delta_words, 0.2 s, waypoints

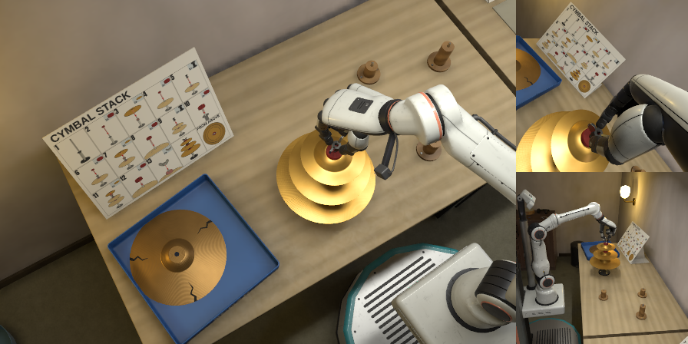R 173 1021 452, 0 100 0, -81 0 59, 5, tips 22 47 177, 22 86 178, 9 62 93, -14 59 83, -30 57 76. Camera 1335, 0 94 35, 100 0 0

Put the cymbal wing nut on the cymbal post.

R down 8 tipaway 0 close 5t501505499i501495499m500500500r500500500l500501499
